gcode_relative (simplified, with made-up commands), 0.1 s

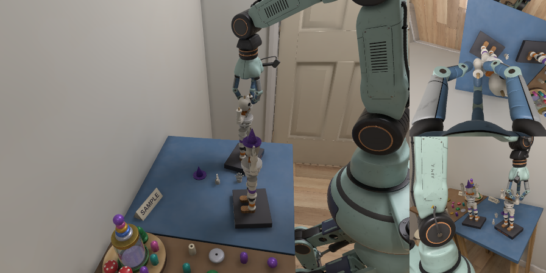R 336 -165 1049, -3 -2 -100, 24 97 -2, 23, tips 0 -19 147, 17 10 147, -17 10 147. Base. Camera 241 736 1549, 23 -78 -59, -97 -23 -8

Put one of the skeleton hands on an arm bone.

G91 G1 X0.0 Y0.0 Z0.0 A0.0 B0.0 C0.0 S29.8
M100 (thumb) 0.0 1.2 0.0
